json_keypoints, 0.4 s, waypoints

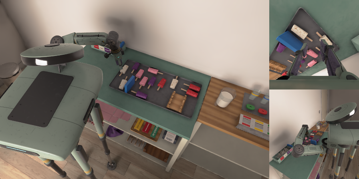R 546 -164 151, 9 -12 -99, 86 51 1, 40. Base. Camera -385 -463 1124, 60 12 -79, 22 -98 2
{"arm": {"points": [535.4, -149.2, 269.1, 520.2, -179.5, 150.2, 571.6, -148.6, 150.9]}, "base": [0.0, 0.0, 0.000]}

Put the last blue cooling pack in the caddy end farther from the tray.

{"arm": {"points": [472.1, -213.7, 272.1, 476.0, -250.3, 154.0, 506.7, -198.9, 154.3]}, "base": [0.0, -0.1, 0.000]}
